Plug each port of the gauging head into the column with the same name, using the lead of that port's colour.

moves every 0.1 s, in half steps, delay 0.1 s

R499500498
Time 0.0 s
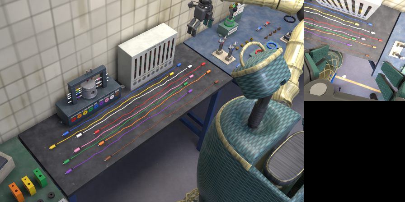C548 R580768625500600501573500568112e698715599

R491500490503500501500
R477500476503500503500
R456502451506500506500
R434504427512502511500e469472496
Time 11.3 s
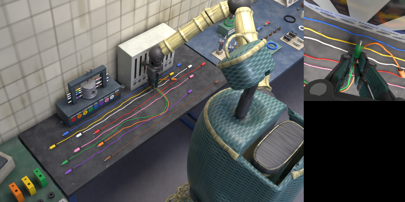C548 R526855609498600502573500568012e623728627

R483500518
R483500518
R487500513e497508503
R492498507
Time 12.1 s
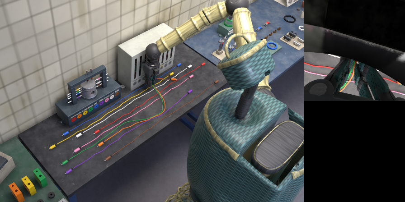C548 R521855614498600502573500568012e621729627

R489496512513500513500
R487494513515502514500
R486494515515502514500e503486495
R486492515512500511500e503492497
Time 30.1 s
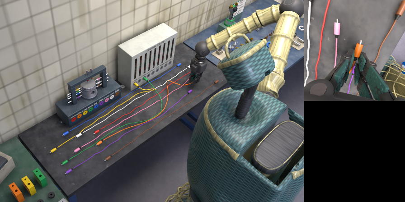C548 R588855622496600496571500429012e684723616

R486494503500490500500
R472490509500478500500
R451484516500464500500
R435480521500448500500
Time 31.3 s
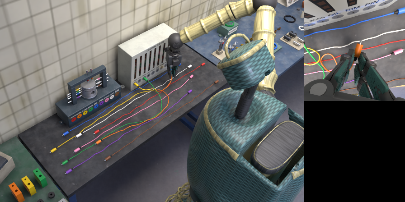C548 R551846624501600498596500528012e650721624

R440510459503448501500e437506506
R447520467501458504500
R459528484501470502500
R470532497501482502500
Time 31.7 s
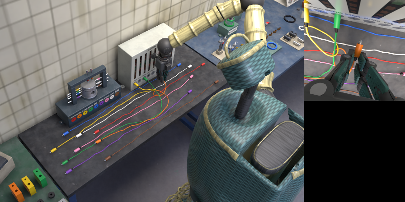C548 R537848615501600500578500563012e635722625

R480526504
R491518505
R497508503
hold
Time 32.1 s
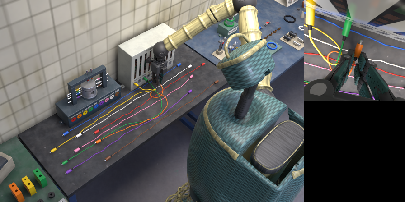C548 R532854615500600500572500569012e629725626

R500500500
hold
R500500500500498500500
hold
hold
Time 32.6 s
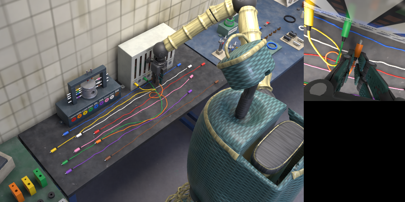C548 R532855615500600500572500570012e628725626

R490498509503502503500e498502501
R481498519508502506500e496502499
R483500518e494502500
R487500513
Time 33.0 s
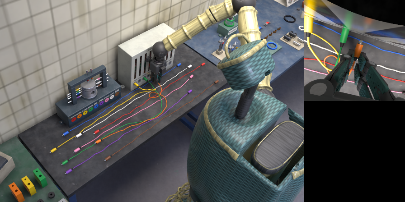C548 R530855618498600503572500569012e628725626

R490498509
R490498509501500502500
R490498509506500504500
R489496512509500510500
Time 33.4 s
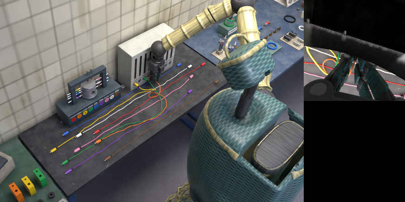C548 R528855620497600503572500569012e627726626

R487496513512500511500
R484494516513502513500
hold
R489492512
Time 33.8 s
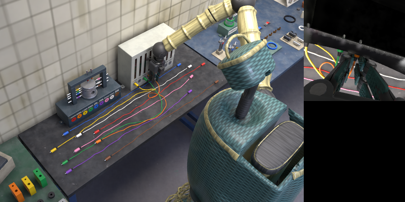C548 R527855621491599509572500569012e626724626

hold
R489492512506500504500
hold
hold
R494492506
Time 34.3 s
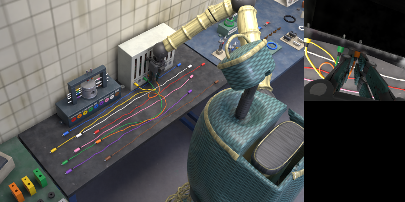C548 R527855621491599509572500569012e626724626

R498492501505500503510
R500492500
R500492500503500503500
R501496497
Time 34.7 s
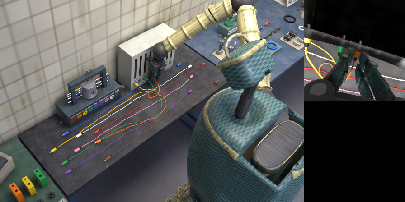C548 R527855621491599511572499569023e626723625

R499496498
R503484497500502500500e512496498
R512466492500506500520e525486494
R536454482499526498500e538470487
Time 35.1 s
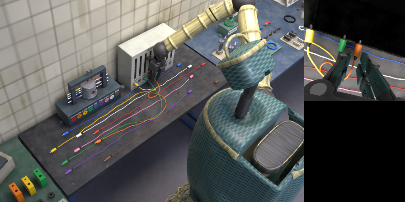C548 R527853621490599511572500569022e628722625

R559450474497548497500e549460482
R573466472495564497500e551462481
R579486472495572497500e545470483
R580500475495574497500e544480487
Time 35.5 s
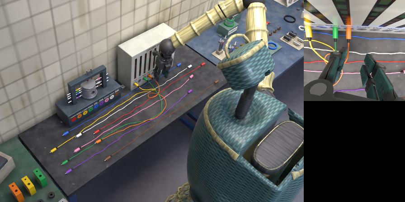C548 R539844616494599512590500543042e638715621

R578506476495574497500e545486489
R578508476493574498500e547490491
R578508476493574498500e552494491
R574510475496572499500e552496491
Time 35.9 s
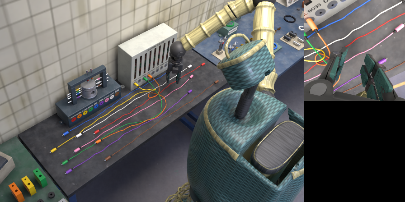C548 R556844611500600509599501488042e649711619

R570516477496566499500e550502492
R561520480496556499500e542506494
R550524486496548501500e535510499
R539532489498536501500e520512504
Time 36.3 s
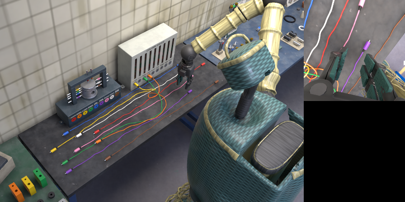C548 R571848607503600504582500442042e660712617

R527536493498526501500e504516507
R513532496e494514508
R503522497500504500500e490510508
R499512498e491506505
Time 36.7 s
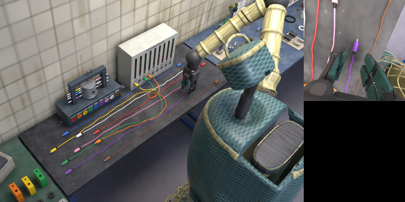C548 R578855605502600502568500427042e663715618

Re496502501
R500498500
hold
R499502498500498500479
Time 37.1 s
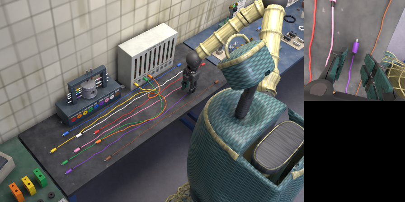C548 R578857605502600502568500426042e662715619

R496518499499492498500
R494532500501486497500e473516515
R496536501502490499500e478520516
R500532500
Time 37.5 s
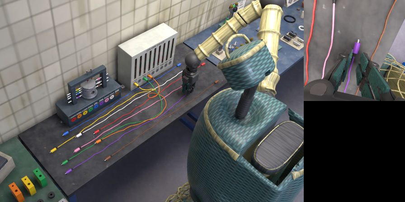C548 R577860605503600503572499430021e658717621

R502522499
R500514500
R500506500
R499504498500500500479
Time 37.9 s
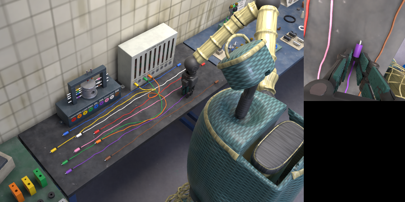C548 R577865605503600503573500431021e655720622

hold
hold
R502502499
hold
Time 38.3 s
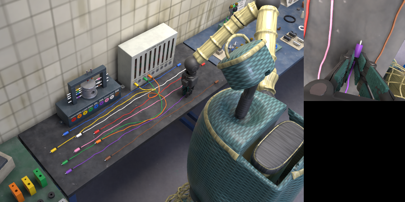C548 R577866605503600503573500431012e655720622

hold
R500484500
R499462503500496500500
R492436513500480500500e537474479
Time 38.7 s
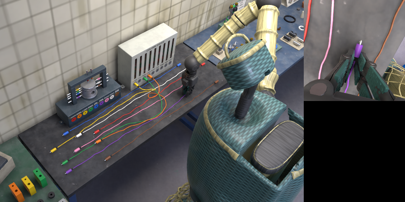C548 R577863605503600503573500432012e656719622

R485422526500460500500e543476477
R479436539499444498500e533486485
R474460549499432498500e518502496
R473478553500428500500e509512503
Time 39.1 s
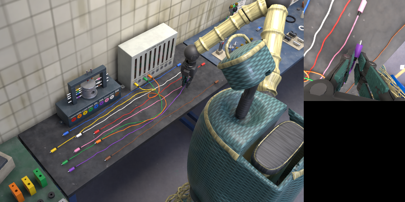C548 R575850611502600504589500454012e664714618

R474488555500426500500e505516509
R475494552503426501500e502524512
R473498551503428501500e503526514
R473500551503430501500e498526513
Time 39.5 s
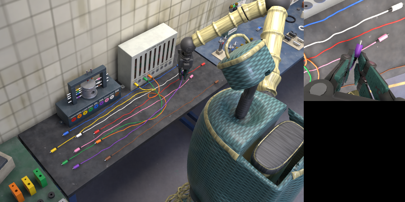C548 R568847624500600504599500514012e666718619

R474504549501436502500e494522513
R475510544501444502500e490524514
R477516539500452500500e484526516
R478522535502464499500e482526516
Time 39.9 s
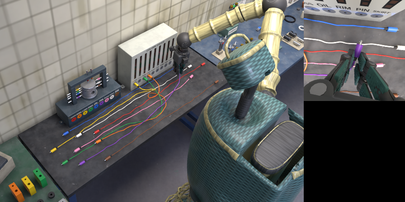C548 R562848634498600504582500557012e664723623

R480526530503476501500e479520513
R485524518501488502500
R492518509
R497508503
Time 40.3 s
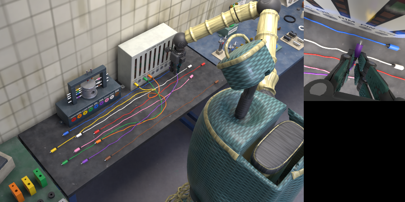C548 R559854640497600504573500569012e660728626

hold
R499500498
hold
hold
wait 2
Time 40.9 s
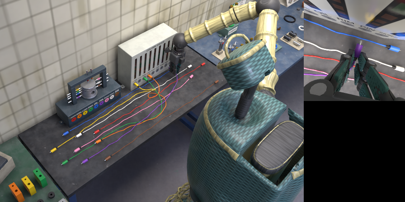C548 R558855640497600504573500569012e659728626

hold
hold
R499500498
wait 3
R490496509499498498500
R483496518497498497500
R483498518
R487498513
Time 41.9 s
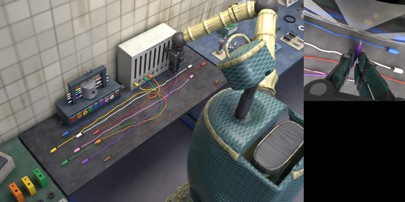C548 R557854642498600503572500569012e656729626

R490498509
R490498508
R488498508506500506500
R489498510513500513500e514500497
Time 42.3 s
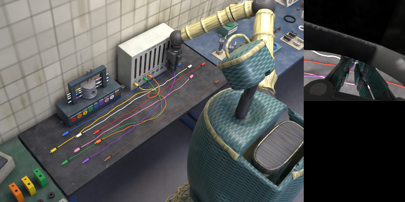C548 R554854645498600502572500569012e653729627

R487496513515500514500e518500498
R486494515515500514500
R484492516
hold
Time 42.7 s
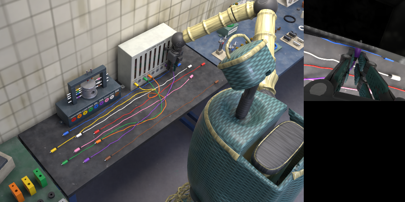C548 R554855646491599509572500569012e656729627

R489490510506500504500
hold
hold
R495490504
R498492501506500504510
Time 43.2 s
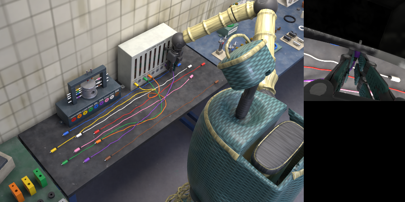C548 R553855646491599510572500569012e656729627

R499490498
hold
hold
R500498500
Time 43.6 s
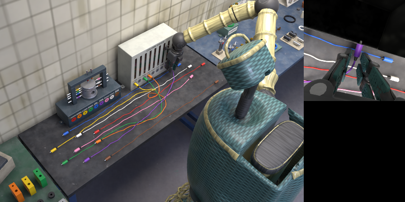C548 R553854646489599512572499569022e657728626

R503484497
R510466491500506500520
R522454484497528499500e528478484
R534454480497548497500e532472481
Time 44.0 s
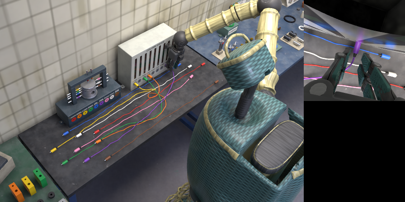C548 R555849645489599513575500566038e659726625

R541468482495562497500e523472482
R543486484495572497500e514476485
R542498486494574496500e509484489
R541504484493574498500e510488491
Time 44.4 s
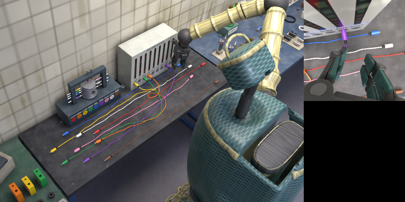C548 R563844642496599513596500529042e665720621

R542506486493572498500e512490492
R540508487494572500500e515494493
R538512487494568500500e517498494
R534516487496564501500e517500494
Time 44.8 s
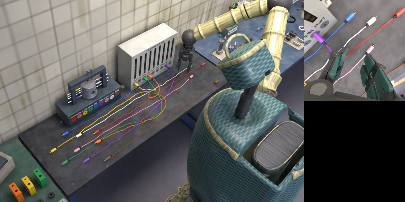C548 R573845638502600507595500468042e668718619

R530520488496556501500e514502497
R527524491496546501500e511506501
R520530496498536501500e504512505
R515536495498526501500e498514507
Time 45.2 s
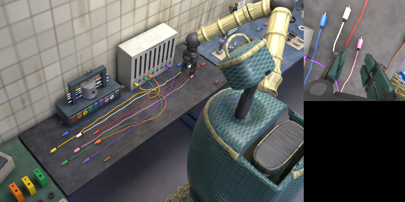C548 R580850636503600503575500434042e672719618

R508530497498514501500
R502522499500504500500
hold
R499502498
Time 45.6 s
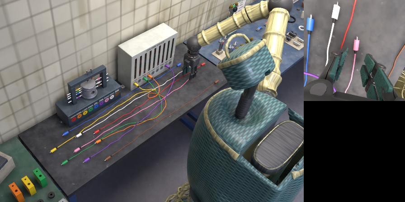C548 R581857636503600502569500427042e670721620

hold
hold
R503502501500490500479
R503504501500480500500
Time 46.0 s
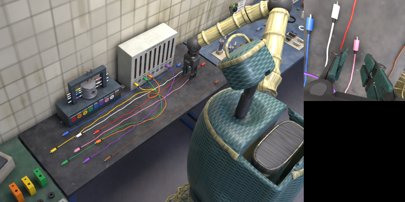C548 R581857636503600502569500428042e670721620

R504506501500476500500e511512503
R504508501500476500500
R503514501
R500522500500496500500
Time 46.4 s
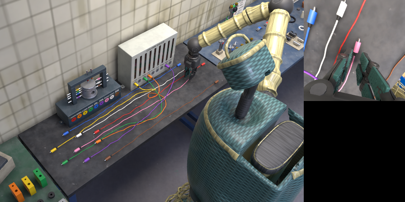C548 R582859637502600503580500441021e672723620

R500528500
R500530500e493516511
R500522500e494514508
R502514499
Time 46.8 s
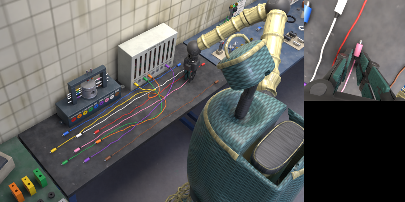C548 R582865637502600502581499441021e669726622

R499504498
R499504498
hold
R499504498500500500479
